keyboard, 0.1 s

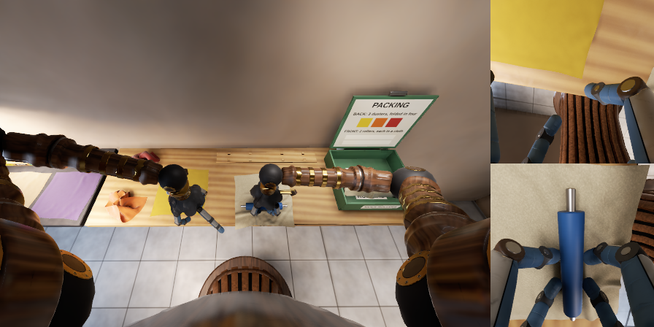R 87 845 327, 0 100 0, -71 0 -70, 51, tips 0 -37 176, 34 1 176, 1 34 175, -34 -2 175. L -214 773 274, 0 100 -1, 56 0 83, 56, tips 0 38 179, 145 0 159, 0 -37 178, -147 0 157. Base. Head 0 56. Camera 871, 0 83 56, 100 0 0

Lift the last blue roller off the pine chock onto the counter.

R> z5 thumb 0 -1 0 index 1 -1 0
